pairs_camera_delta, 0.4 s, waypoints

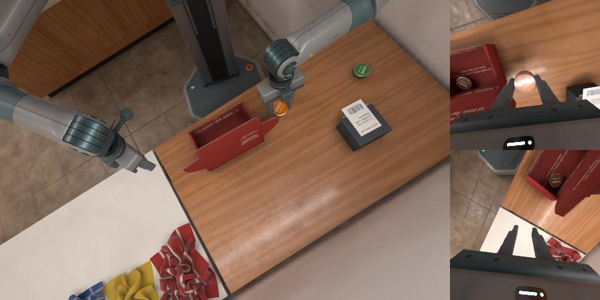R -245 38 765, 16 27 95, 79 55 -28, 38. L 187 -141 848, 19 32 93, 90 -43 -4, 55. Base. Camera 922, -16 -26 -95

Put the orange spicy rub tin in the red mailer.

R: position x=-1 y=+1 z=+0 | L: position x=-134 y=+60 z=+24 rotation rx=-0.4 ry=-1.0 rz=-3.1 grip=-6 | base forward=+0 left=+0 turn_left=+0.0
